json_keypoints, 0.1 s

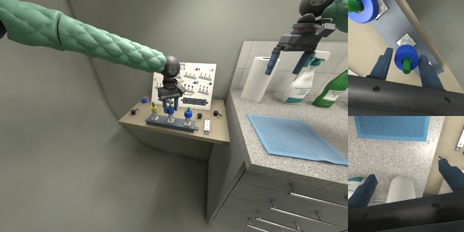R 599 -487 302, 0 0 -100, 0 100 0, 110. L 663 -33 103, 0 1 -100, -33 94 1, 47. Camera 148 -11 428, 81 -6 -58, -8 -100 0
{"right": {"points": [598.9, -486.8, 421.5, 598.8, -551.5, 301.4, 598.8, -421.5, 301.7]}, "left": {"points": [662.9, -33.1, 222.7, 651.6, -1.0, 102.8, 673.8, -64.0, 102.5]}}

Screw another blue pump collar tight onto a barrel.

{"right": {"points": [598.3, -487.2, 421.8, 598.3, -551.8, 301.6, 598.2, -421.8, 302.0]}, "left": {"points": [661.7, -33.4, 223.6, 650.8, -7.4, 103.8, 672.1, -57.8, 103.4]}}
